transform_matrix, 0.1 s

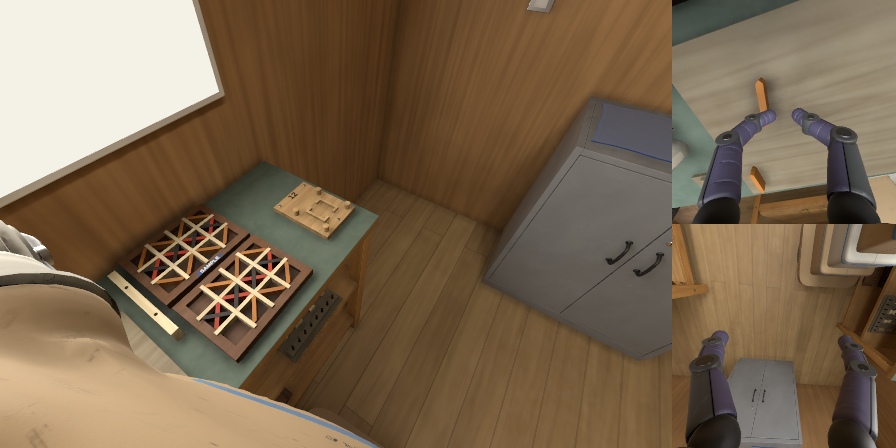R 263 -374 344, 0 0 -100, 0 100 0, 126, tips 0 -74 146, 0 74 147. L -181 558 55, 0 -1 -100, 96 -29 0, 18, tips 0 17 146, 0 -17 147. Base. Head 31 49. Camera 78 42 691, 56 34 -75, 52 -85 0
right matrix: -1.000 0.000 -0.001 0.263 0.000 1.000 0.001 -0.374 0.001 0.001 -1.000 0.344; gripper: 0.126; thumb: 0.000 -0.074 0.146; index: 0.000 0.074 0.147
left matrix: 0.287 0.958 -0.002 -0.181 0.958 -0.287 -0.007 0.558 -0.007 0.000 -1.000 0.055; gripper: 0.018; thumb: 0.000 0.017 0.146; index: 0.000 -0.017 0.147
base: 0.000 0.000 0.000
head: 0.549 0.851

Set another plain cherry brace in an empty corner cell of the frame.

right matrix: -1.000 0.000 0.000 0.263 0.000 1.000 0.001 -0.374 0.000 0.001 -1.000 0.344
left matrix: 0.262 0.965 0.001 -0.203 0.965 -0.262 0.004 0.568 0.004 0.000 -1.000 0.053; gripper: 0.017
